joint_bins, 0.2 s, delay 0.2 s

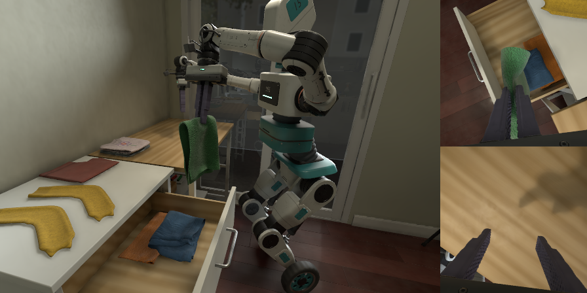R joints 99 51 -81 80 -82 104 -151, 517 -323 931, 0 10 -99, 2 -99 -10, 75. L joints 124 41 -102 95 100 -104 98, 487 263 1006, 16 25 -96, 74 -67 -5, 9. Torso joints 239. Base. Camera 572 941 1163, -21 -92 -34, -98 21 3

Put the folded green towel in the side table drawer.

128 128 128 128 128 128 128 148 128 128 128 128 128 128 128 11 128 128 128 146
